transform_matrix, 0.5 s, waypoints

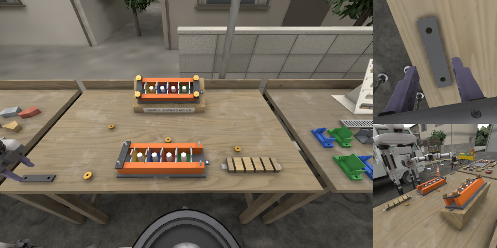R 510 605 67, -1 -1 -100, 100 -3 -1, 44. Base. Head 0 45. Camera 251 0 576, 71 0 -71, 0 -100 0
matrix: 0.027 1.000 -0.010 0.510 1.000 -0.027 -0.014 0.605 -0.014 -0.010 -1.000 0.067; gripper: 0.044
base: 0.000 0.000 0.000
head: 0.000 0.786

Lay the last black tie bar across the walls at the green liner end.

matrix: 0.004 1.000 -0.010 0.512 1.000 -0.005 -0.006 0.598 -0.006 -0.010 -1.000 0.012
